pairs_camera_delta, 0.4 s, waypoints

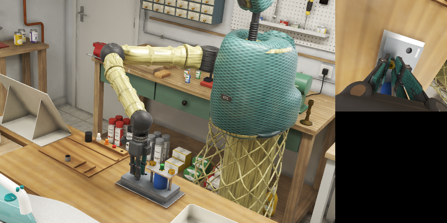R -127 249 1826, -10 91 40, 56 -28 78, 14. Camera 1042, 9 -91 -39

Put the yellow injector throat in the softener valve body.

position x=-1 y=+7 z=+3 grip=-4
